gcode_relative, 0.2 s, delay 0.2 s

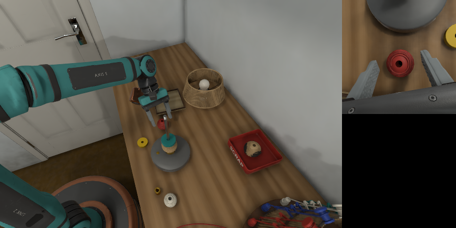R 491 296 855, 19 -43 -88, -92 -40 0, 68. Camera 518 -183 1441, 2 65 -76, 99 -12 -7

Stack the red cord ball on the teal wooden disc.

G91 G1 X-0.2 Y-0.1 Z-3.5
